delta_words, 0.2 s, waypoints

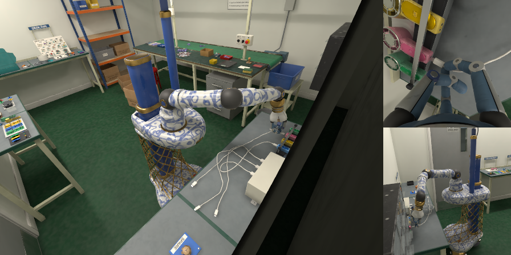R 478 709 786, 23 96 -15, -64 26 72, 12, tips 0 28 103, 7 -2 136, -7 -1 135. Base. Camera 759, -4 63 78, 100 7 0

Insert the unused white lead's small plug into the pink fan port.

R right 4 up 1 near 3 open 1t500500499i485499491m515498490 B500500499
